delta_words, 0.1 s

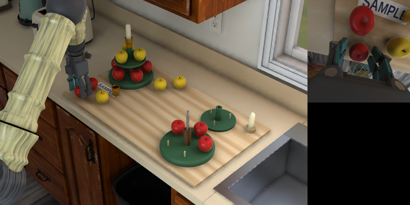R -327 1154 1684, 0 100 0, 67 0 -74, 67. Camera 2112, -1 59 81, 100 2 0

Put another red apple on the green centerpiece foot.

R down 5 near 1 tipaway 0
